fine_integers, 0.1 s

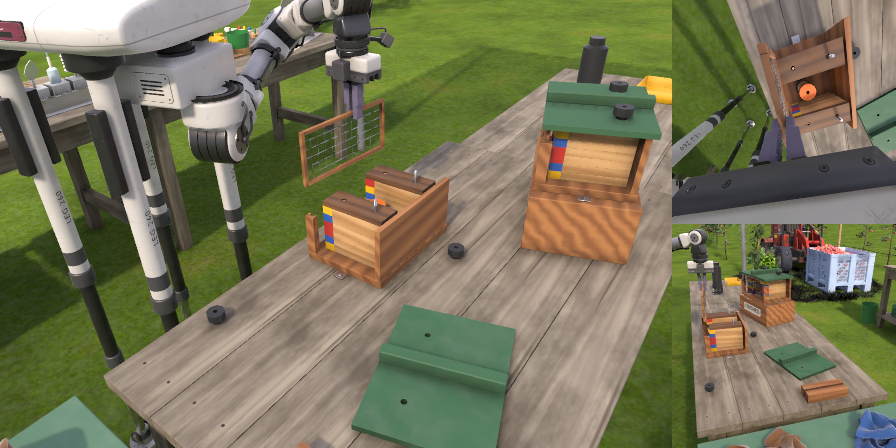R 503 122 291, 0 0 -100, 94 -35 1, 7. Base. Camera 905 -844 672, -36 77 -53, 91 40 -5
50333,12241,29136,25725,17933,25,711,0,0,0

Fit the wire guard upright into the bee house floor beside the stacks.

49889,13259,25336,25096,18929,-40,18,2,14,-1
